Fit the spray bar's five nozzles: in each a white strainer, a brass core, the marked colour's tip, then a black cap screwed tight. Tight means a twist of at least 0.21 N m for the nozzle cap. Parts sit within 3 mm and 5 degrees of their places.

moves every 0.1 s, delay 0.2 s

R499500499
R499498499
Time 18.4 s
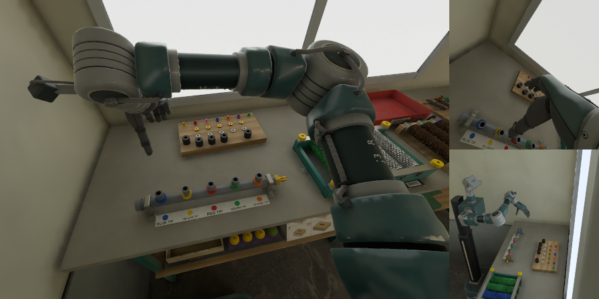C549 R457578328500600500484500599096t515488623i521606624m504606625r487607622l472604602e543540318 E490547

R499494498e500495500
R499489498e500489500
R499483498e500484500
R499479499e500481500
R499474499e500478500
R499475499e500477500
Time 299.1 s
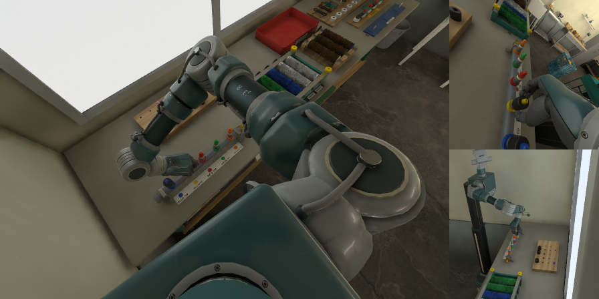C568 R465664297501600500593499537030t515524625i524569626m506569626r490540566l479539560e497575327 E466566

Rt500505500i500499499m500494500
Rt500504499i500494499m500498499
Rt501509498i499491498m500496498r500500498l500500498
Rt501510497i499490498m500495497r500500497
R499500499500510500500t501512497m500494498l501500497
R499500499500524500500t501513497i498490498r500500497
R499500498500538500500t502514496i498489497m500493497r500500497l501501497
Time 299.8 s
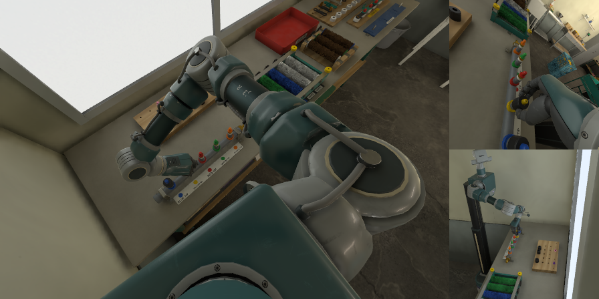C568 R465664297501600500595499532025t514527624i525567626m506567625r490540564l479539558e497576327 E466566

R499500498500548500500t503514496
R500500498500553500500r500500497l500500498e527510508
R500500499500554500500m499494498l500500498
R499500499500554500500t502510498i499492498m499496499r500500497l500500498
R500500499500554501500l500501498e542507509
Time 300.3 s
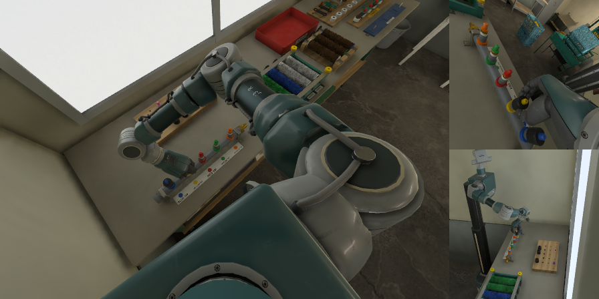C568 R465664297501600500591499458025t514527624i524566626m507566625r491540560l479540554e509582330 E466566

R500499498500554501500i498492498r499501498l500501498
R500499498500554500500m500497499
R500500498499554500500e549502503
R500500498500553501500t503511497r500501499l500501499
R500499498500549501500t503513497i499492498
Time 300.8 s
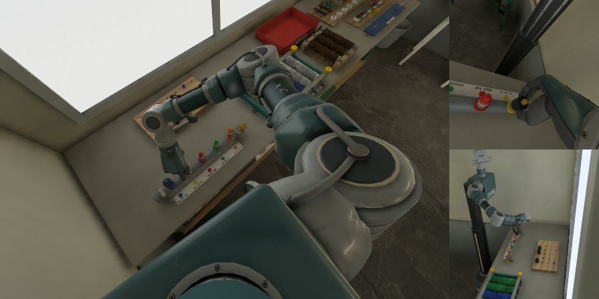C568 R464664296501600500504499400025t514526625i524566626m506566625r490541557l479541552e533584333 E466566

R500499498500543501500t503514496i499491498m500497499r500502499
R499499498500538500500t503516496m500496499e529495498
R499499497500534500500
R499499497500531501500i498491497
R499499497500529501500
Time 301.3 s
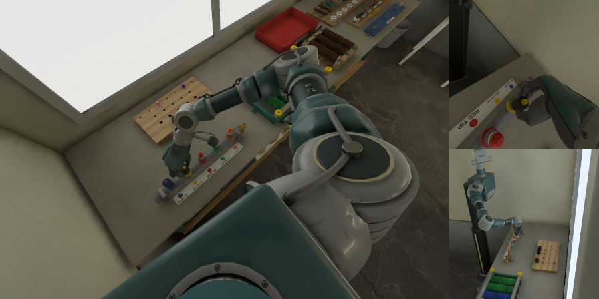C568 R464664296500600500432500426025t514526624i525566626m506565625r490543556l478542551e551583332 E466566

R499499497500528500500
R499499497500528500500
R499499496501529500500
R499499497501529500500
R499500497501530500500
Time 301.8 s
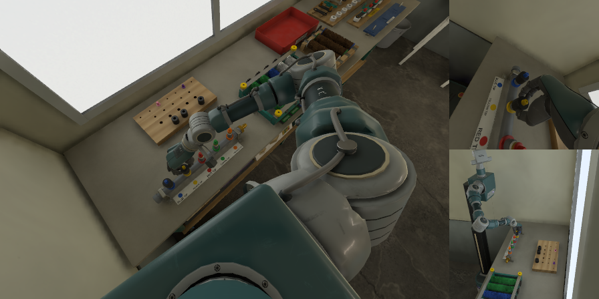C568 R464664296500600499404500471025t513526624i524565626m506566625r490543556l478542551e561588326 E466566

R499500497501533500500t506516496
R499500497501537500500
R499500497501541500500
R499500497501545500500e492538470
R499500497501549500500
